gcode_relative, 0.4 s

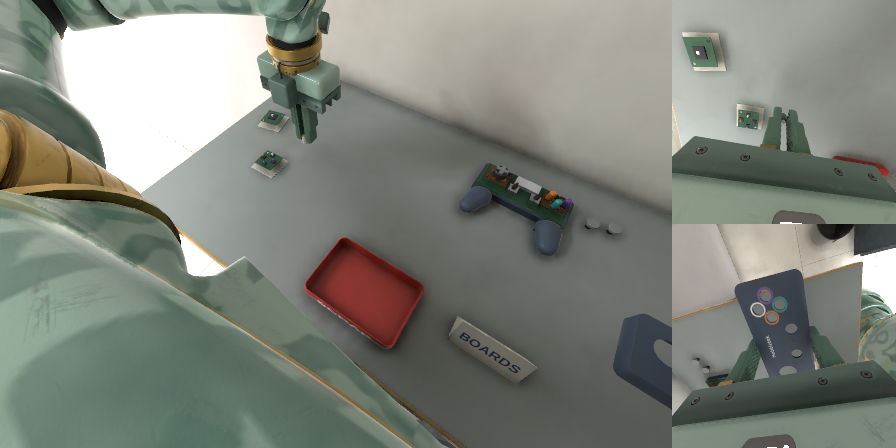R 385 -205 106, -1 1 -100, -100 -8 1, 65. L 401 344 69, 1 -1 -100, 14 -99 1, 9. Base. Head 42 58. Camera 151 47 397, 39 35 -85, 67 -74 0

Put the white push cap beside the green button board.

T1 G91 G1 X0.0 Y0.0 Z0.0 A0.0 B0.0 C0.0 S54.7
T2 G91 G1 X-25.7 Y46.0 Z-15.1 A-0.1 B-0.1 C0.8 S8.1
